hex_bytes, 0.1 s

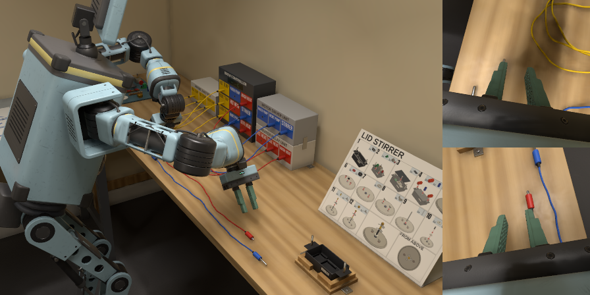R 91 894 1304, 32 79 -52, -86 1 -51, 28. L -239 896 1839, -31 79 53, 85 -1 52, 29. Base. Camera 970, 0 47 88, 100 0 0

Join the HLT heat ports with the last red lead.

82B8568927DD7FD828BDE7D67B984981F7F57DCBD9800800800
